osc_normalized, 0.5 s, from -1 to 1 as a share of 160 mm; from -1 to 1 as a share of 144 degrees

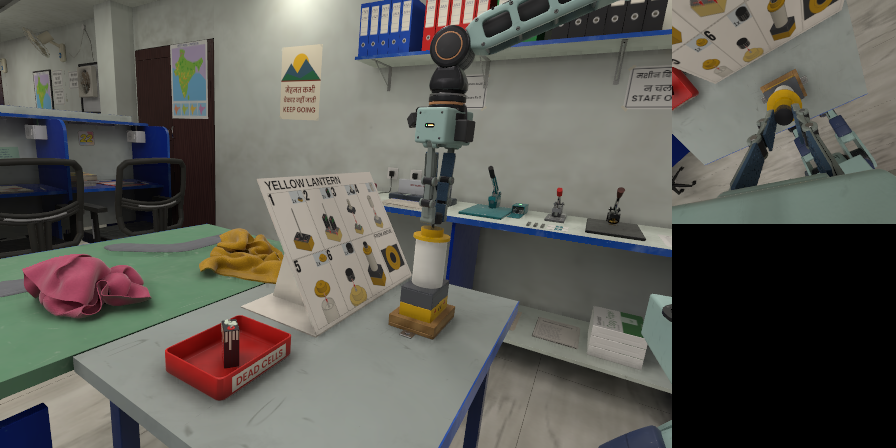R 468 8 223, 0 0 -100, -32 -95 0, 29. Base. Camera 317 721 337, 44 -88 -21, -89 -46 6

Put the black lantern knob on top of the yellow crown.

[0.002, 0.000, -0.043, 0.000, 0.000, 0.000, 1.00, 0.000, 0.000, 0.000]
